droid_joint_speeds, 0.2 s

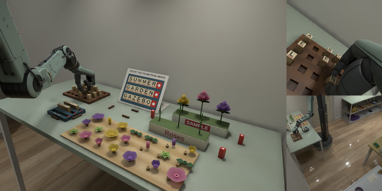R joints -77 12 91 -23 -71 37, 271 549 48, 2 2 -100, 76 65 3, 8, tips 20 36 148, 21 75 150, 8 52 89, -14 48 80. Torso joints 693. Camera 351 -544 445, 22 90 -38, 97 -23 3

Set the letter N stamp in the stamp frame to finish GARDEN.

[0.00, 0.00, 0.00, 0.00, 0.00, 0.00, 0.98, 0.000, 0.010, 0.000, 0.003, -0.016, 0.000, 0.000, 0.000, 0.000, 0.000, 0.000, 0.000, 0.000]
